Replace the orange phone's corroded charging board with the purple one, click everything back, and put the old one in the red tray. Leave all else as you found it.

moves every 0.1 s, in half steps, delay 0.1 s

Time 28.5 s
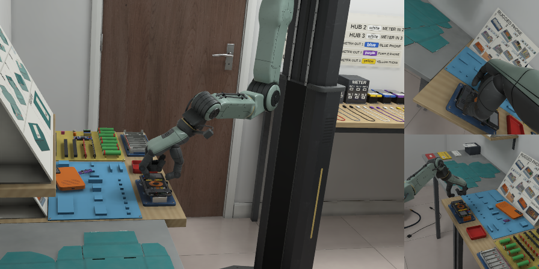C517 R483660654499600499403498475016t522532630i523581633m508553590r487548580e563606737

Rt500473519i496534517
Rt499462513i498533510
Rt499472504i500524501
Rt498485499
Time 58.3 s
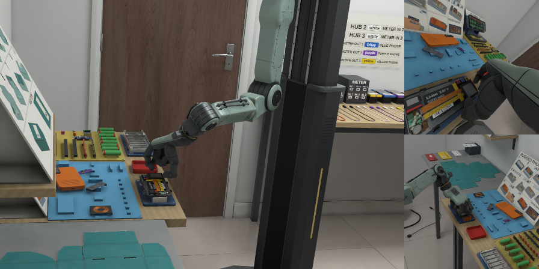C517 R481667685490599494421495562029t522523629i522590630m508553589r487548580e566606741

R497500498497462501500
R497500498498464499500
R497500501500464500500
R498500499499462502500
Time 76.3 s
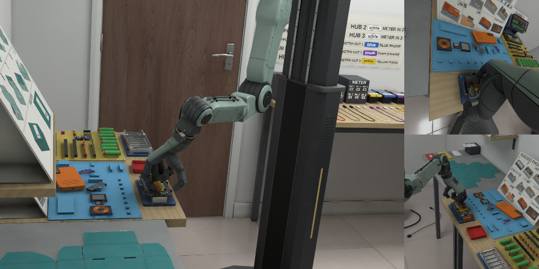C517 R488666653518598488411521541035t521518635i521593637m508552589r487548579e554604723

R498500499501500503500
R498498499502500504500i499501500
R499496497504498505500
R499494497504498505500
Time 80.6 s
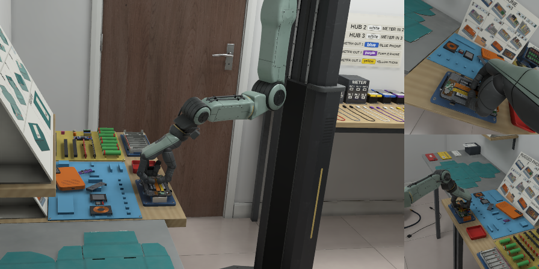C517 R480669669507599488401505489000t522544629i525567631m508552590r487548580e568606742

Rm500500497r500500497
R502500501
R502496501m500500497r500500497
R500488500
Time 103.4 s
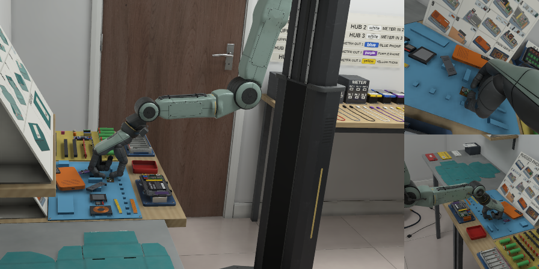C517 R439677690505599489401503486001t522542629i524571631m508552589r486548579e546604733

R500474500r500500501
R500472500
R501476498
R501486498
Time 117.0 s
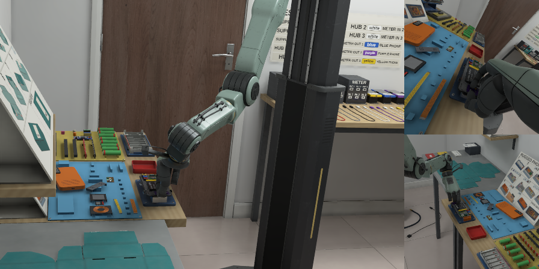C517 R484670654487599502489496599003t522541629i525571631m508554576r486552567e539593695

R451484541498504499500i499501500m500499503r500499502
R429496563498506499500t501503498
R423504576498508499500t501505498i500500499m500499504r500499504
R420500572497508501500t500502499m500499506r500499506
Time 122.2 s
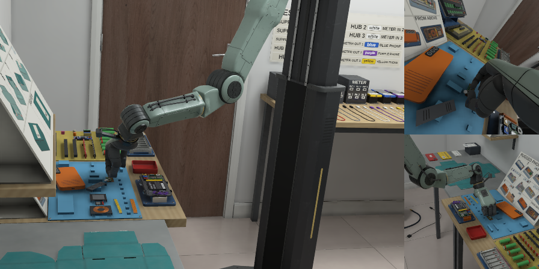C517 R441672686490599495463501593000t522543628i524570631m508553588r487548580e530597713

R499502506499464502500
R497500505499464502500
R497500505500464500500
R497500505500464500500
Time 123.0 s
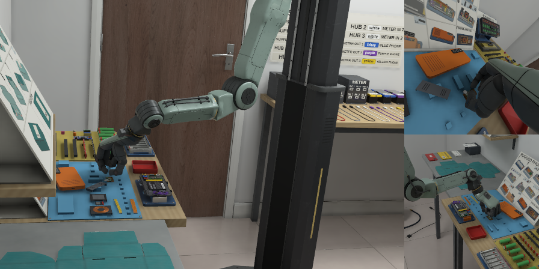C517 R440672688495599490419502559000t522543628i524570631m508552590r487548580e543603726

R496500502499462502500
R496500502499464502500
R497500505500464500500
R497500505498464499500
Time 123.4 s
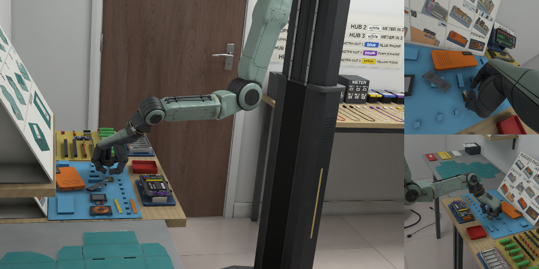C517 R440672689498599489406502534000t522543628i524570631m508552590r487548580e546605730

R495500504498464499500
R497500505500464500500
R497500505500464500500
R498500503500464500500
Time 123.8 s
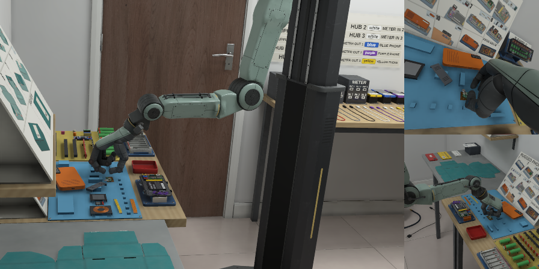C517 R439672690502599489400503506000t522543628i524570631m508552590r487548580e547605732

R496500502498466499500
R496502502498474499500
R498506503500482500500
R499506502500490500500
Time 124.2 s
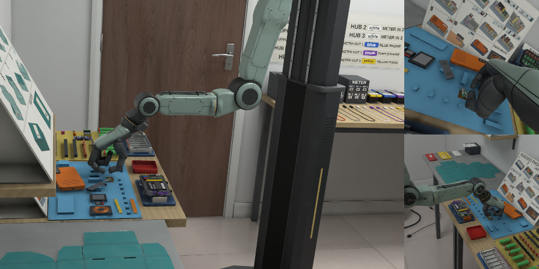C517 R438673690505599489401503484000t522543628i524570631m508552590r487548580e546605733

hold
hold
R501508498
R501518498
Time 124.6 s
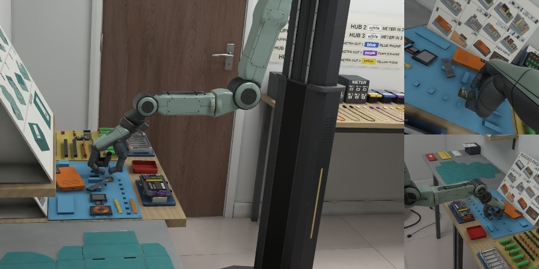C517 R438673690505599489402503481000t522543628i524570631m508552590r487548580e545605733

R501518498
R500516500
hold
hold
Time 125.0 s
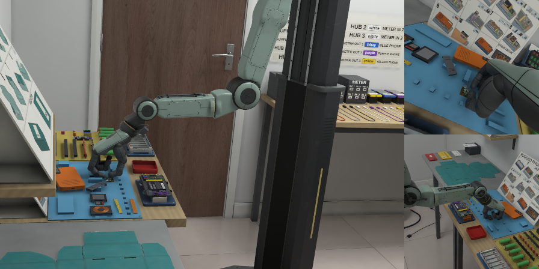C517 R438677690505599489402503481000t522543628i524570631m508552590r487548580e545605733

Rt500501501i500498500
Rt500504501i501495500
hold
Rt500504500i501495500
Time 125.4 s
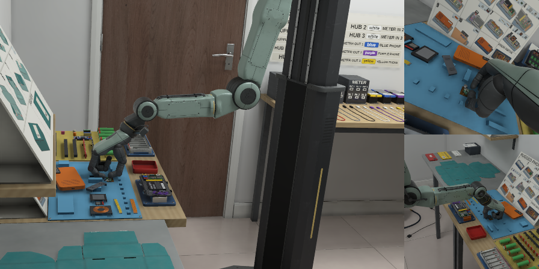C517 R438677690505599489402503481000t522545629i525567631m508552590r487548580e545605733

Rt500500499i500499499
R504502500t500502498i500497498m500500498r500500498
R508500502t501505497i501495496m500499496r500500496
R512498502
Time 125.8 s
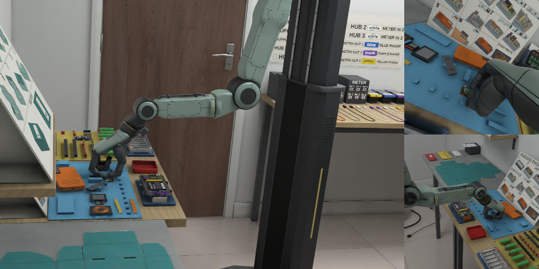C517 R439677690505599489402503481000t522545628i525567631m508552589r487548578e546605733

R514498503t501504498i501496498m500500498
Rt500501499i500499499m500501501r500500501
R502500501t500499500i499500500m500501502r500500502
Ri500501500m500500502r500500502
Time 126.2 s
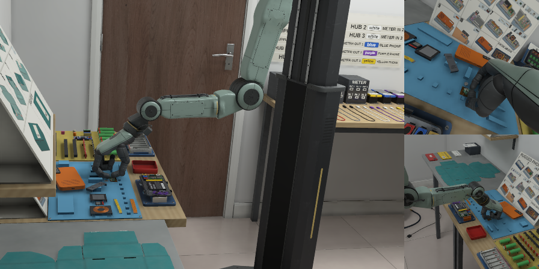C517 R441677691505599489402503481000t522545628i525567631m508552587r487548577e548605734

Rt500499500i500502500
R500500500t500497500i500504500m500500501r500500501
Rt500498500i499503500r500500501
Rm500501501r500500501
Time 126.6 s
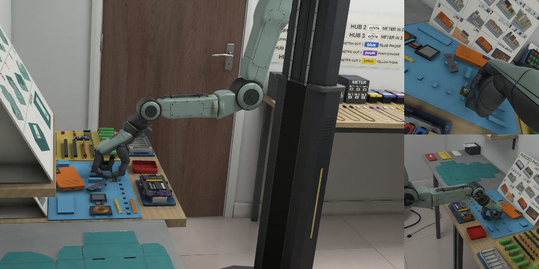C517 R441677691505599489402503481000t522543629i525570631m508552588r487548578e548605734

Rr500500501
hold
hold
R501490498500506500500
R501482498500514500500t500499500i500501500
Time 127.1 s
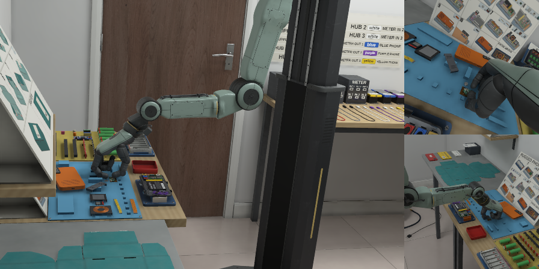C517 R441676691505599489402503483001t522542629i524571631m508553589r487548579e548605734

R504486498500522500500
R504494498500530500500
R505498496499536502500
R505500496501538503500
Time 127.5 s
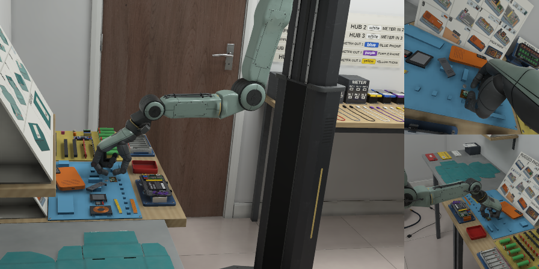C517 R442674690501599487400502508002t522541628i524572631m508553589r487548579e550605733

R503502495502536501500
R503500495500536500500
R503500495500536500500
R503500495500536500500
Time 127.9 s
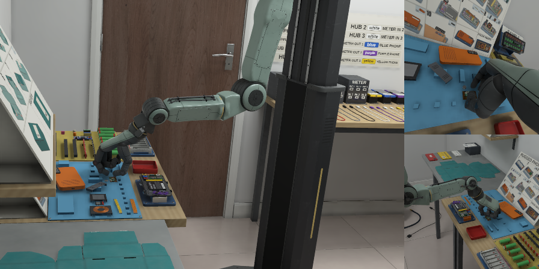C517 R442674689498599488405502532002t522541628i524572631m508553589r487548579e549605731

R503500495502536501500
R503500495502536501500
R503500495500536500500
R503500495501536498500
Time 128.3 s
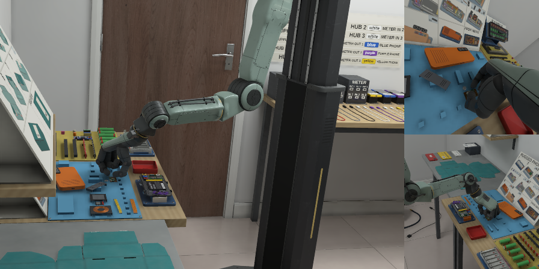C517 R443674688493599489418501557002t522541628i524572631m508553589r487548579e545604727

R503500495501536498500
R503500495500538500500
R505500496502536501500
R503500495503536499500
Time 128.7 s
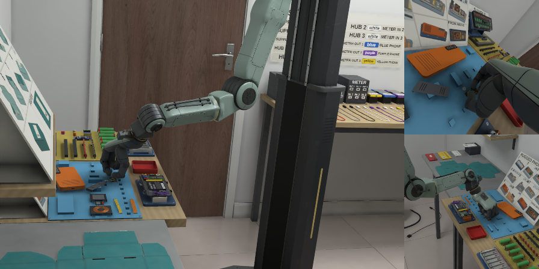C517 R444674688490599492437500578002t522541628i524572631m508553589r487548579e540602721

R503500495501536498500
R503500495501536498500
R503500495501534498500
R501498494500532500500
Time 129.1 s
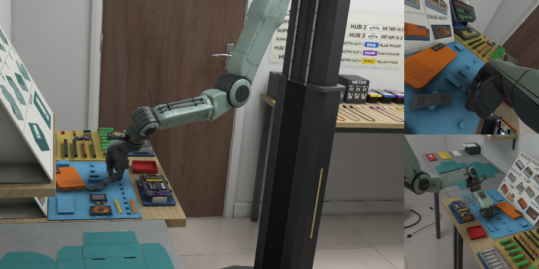C517 R444674687489599495461500592002t522541628i524572631m508553589r487548579e533598714

R502498497500524500500
R501500498501516498500
R500500500501508498500
hold
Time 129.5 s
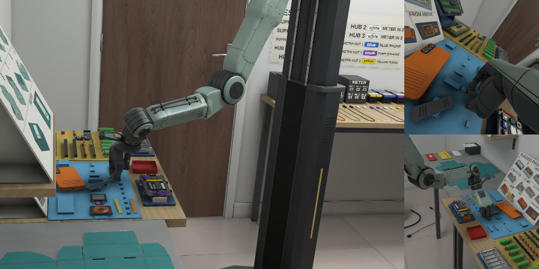C517 R444674686488599497474500597002t522541628i524572631m508553589r487548579e529596711

hold
R486504497
R472510493
R475516495
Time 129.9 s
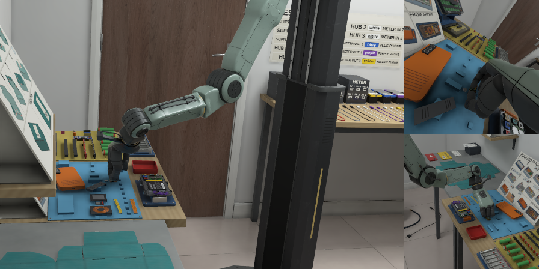C517 R441675685488599497474500596002t522541628i524572631m508553589r487548579e525594709

R488518498
R498510499
R502502501
Rt500502500i500498500
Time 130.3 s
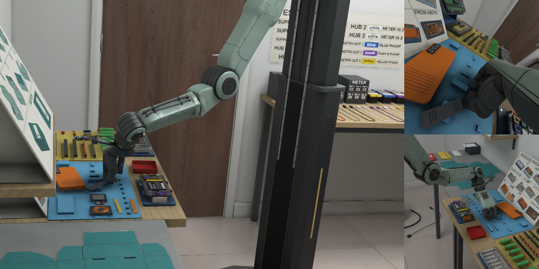C517 R440677685488599497474500596002t522541628i524572631m508553589r487548579e523593707

Rt500505500i500495500
hold
Rt500504500i501495500
Rt500500499i500498499
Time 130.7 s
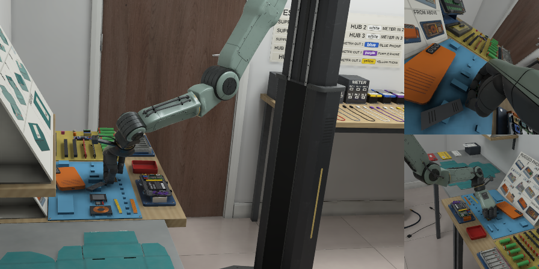C517 R440677685488599497474500596000t522544629i524569632m508553589r487548579e523593708

Rt501502498i501496498m500500497r500500498
R500500500t501503498m500500496r500500496
R500492500t501504498m500500496
R500484500t500505498i500496498m500500496r500500496
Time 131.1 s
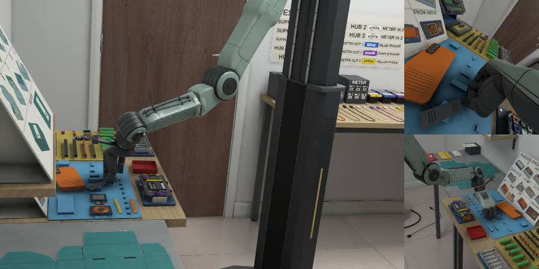C517 R440677685488599497474500596000t522544629i525568631m508553585r487548576e524593708

R500480500m500500496r500500497
R498480499i501496498m500500496r500500497
Rt501504498i501497498m500500496r500501497
Rt501503499i501498499
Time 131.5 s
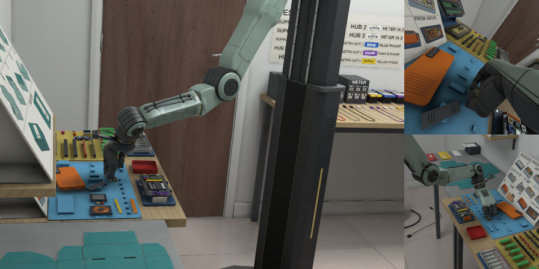C517 R440673685488599497474500596000t522544629i525568631m508553580r487549572e524594709

R500500500i500498499m500500501r500501499
Rr500501501
R503496499500498500500
R509482496500494500500
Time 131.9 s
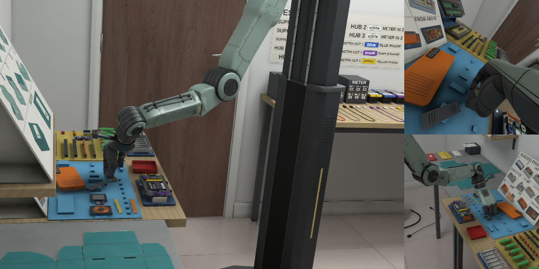C517 R440673685488599497473500596000t522544629i524568631m508553581r487550572e525594709

R517470491500488500500
R528474484500478500500
R538482478500470500500
R547490474500466500500t500503498i500497498
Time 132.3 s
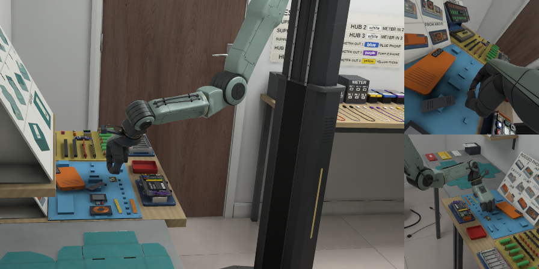C517 R446667682489599495458500591000t522544629i524568631m508553581r487550572e534598713

R547496474500464500500t500504498m500500499r500500499
R547500474500464500500i501496498m500500498r500500498
R547502474498464499500t501505498m500501497r500501497
R545502473498466499500m500501497
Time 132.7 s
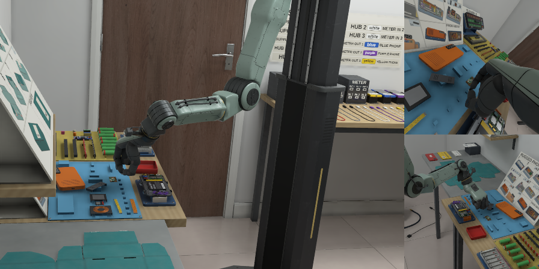C517 R456667676491599492435500576000t522544629i525568631m508553579r487550570e545603720

R545500473500466500500m500501497r500501498
R545500473500464500500t500504498
R545502473498464499500
R545500473497464501500
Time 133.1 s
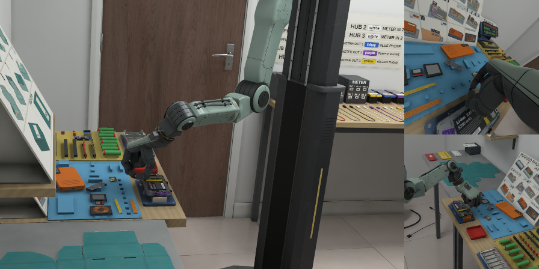C517 R467667670494599491417500556000t522544629i525568631m508554576r487551568e554605727

R545500473497464501500
R548500472500464500500r500500499
R547500474500466500500
R545500473498466499500
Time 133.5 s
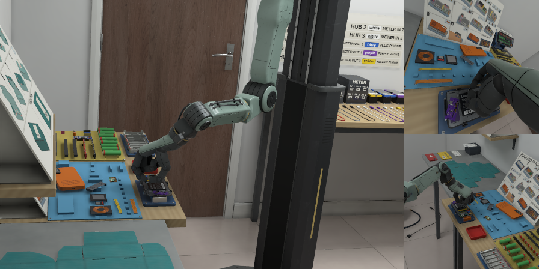C517 R477667664496599489405499532000t522544629i525568631m508554576r487551567e560606734

R544500472498464499500
R543502474498466499500
R541504477498470499500
R528506484498478499500
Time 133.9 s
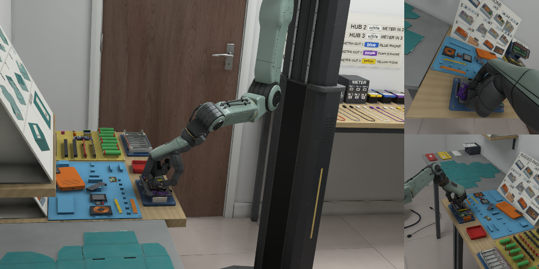C517 R487667658499599488400500507000t522544629i525568631m508554576r487551567e564607739

R518508489498486499500
R507506495
R503502499500498500500
hold
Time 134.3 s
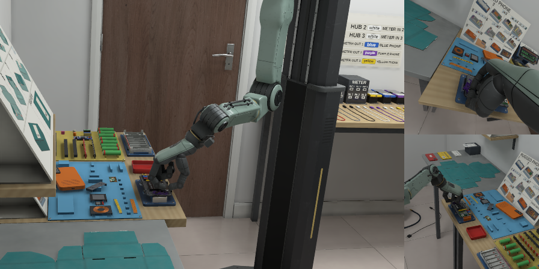C517 R489668657500599488400500500000t522544629i525568631m508554576r487551567e565607741

hold
R500504500
R500506500
R498508499
R498508499i501497498
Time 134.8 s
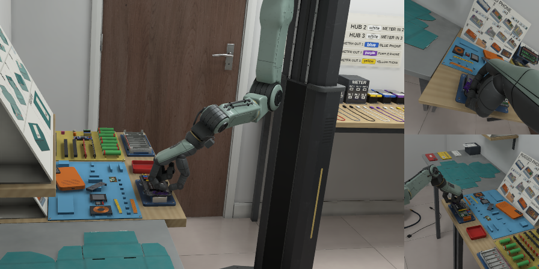C517 R489669656500599488400500500000t522544629i525568631m508554576r487551567e565607741

Rt500501499i500499499
Rt500499500i500501500
hold
Rt500499500i500502500
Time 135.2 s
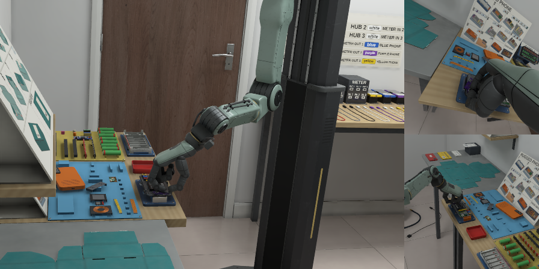C517 R489670656500599488400500500000t522544629i525569630m508554576r487551567e565607740

Rt500497500i499503500m500499504r500498504
Rt500498500m500499505r500498505
Rm500499505r500499505
Rm500499505r500499504
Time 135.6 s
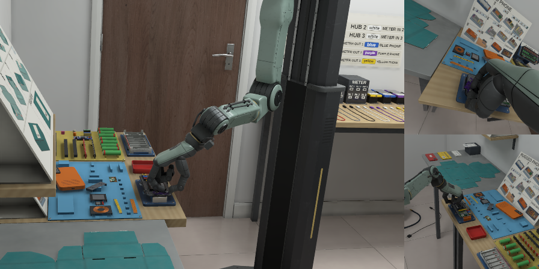C517 R489670656500599488400500500002t522541629i524572631m508553580r487549571e565607740

hold
Rm500500502
Rr500500501
hold
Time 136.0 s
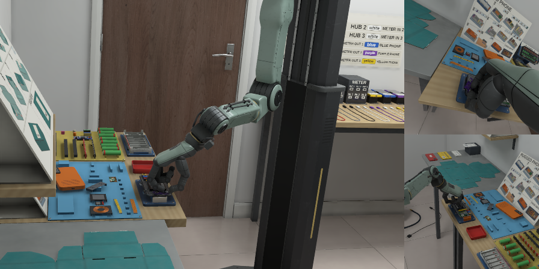C517 R489670656500599488400500500002t522541629i524572631m508552584r487549575e565607740

hold
R501490507
R500480516
R502482522m500500503r500500502
R502492522r500500503
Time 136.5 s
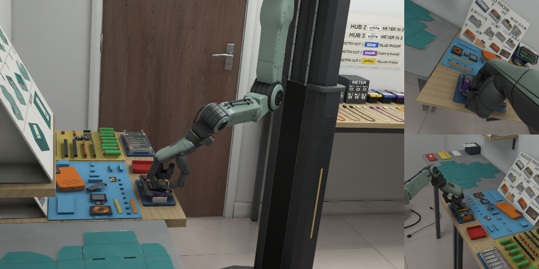C517 R489667659500599488400500500002t522541629i524572631m508552585r487549576e567607743

R501498514r500500503
Rm500500503r500500503
hold
hold
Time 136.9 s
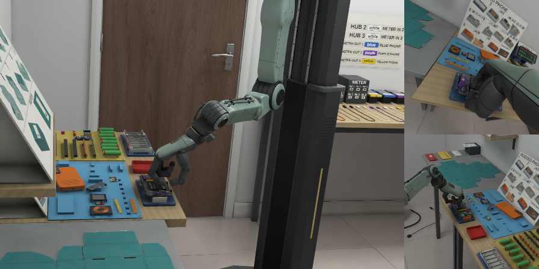C517 R489667661500599488400500500002t522541629i524572631m508552589r487549579e568606744

R500506484
R500510472498500503500
R499516477
R501518489
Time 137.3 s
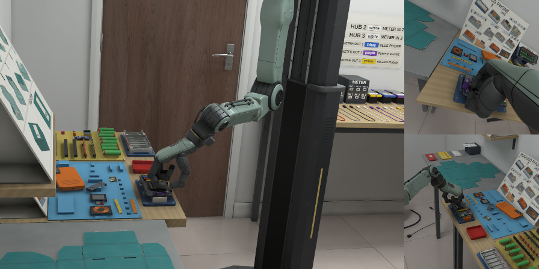C517 R489669657498599487400498500002t522541629i524572631m508552589r487549580e566607742

R501512498
hold
hold
R500502500t500502500i500499501
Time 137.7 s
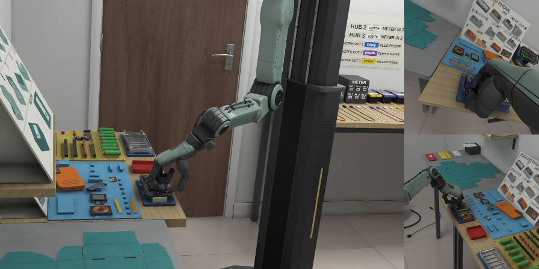C517 R489670657498599487400498500002t522541629i524572630m508552589r487549580e566607741

Rt500505500i500496501
Ri500496501
Rt500504500i500500499
Rt500500499i500499499
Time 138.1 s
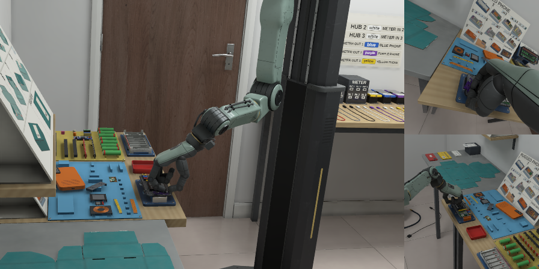C517 R489670657498599487400498500000t522545629i524570631m508552589r487549580e566607741

Rt501502498i501496498m500500498r500500498
R500500500t501503498i501495499m500499496r500500496
R500492500501500498500
R500484500t500504498m500500496r500500496
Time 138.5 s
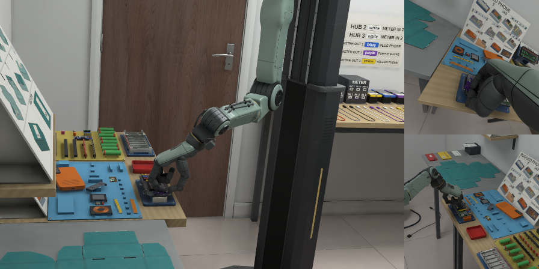C517 R489670657499599487400499500000t522544629i525569631m508551586r487549576e566607741

R498478499501500498500t500505498m500500496r500500497
R500478500502500497500t500503498m500500496r500500497
Rt500502499i500498499m500500497r500501497
R498496499m500501498
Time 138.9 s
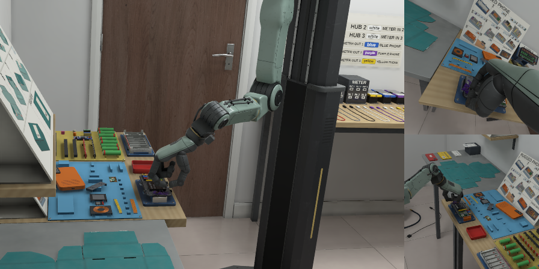C517 R489666657500599488400500500000t522544629i525569631m508552581r487549572e565607741

Rm500501500r500501500
hold
R500502500
R499510497
R499518495
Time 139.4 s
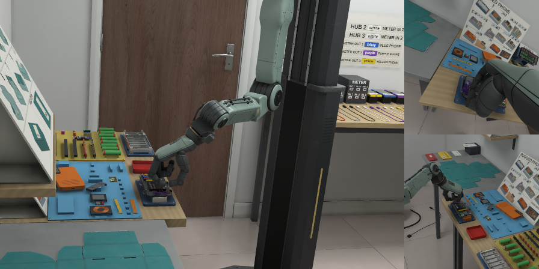C517 R489666657501599488400501500000t522544629i524569631m508553581r487550572e565607740

hold
R500504500
hold
hold
R500504500
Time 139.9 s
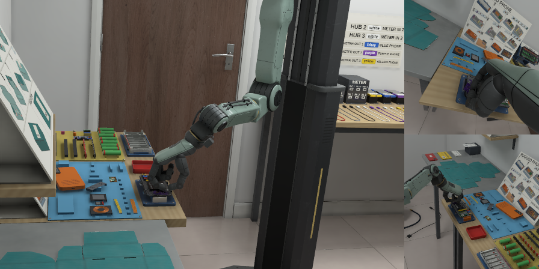C517 R489668656501599488400501500000t522544629i524569631m508553581r487550572e565607740

R500508500
R502508501500502500500
R502506501m500500501r500500501
R500504500t500501500i500499500r500500501
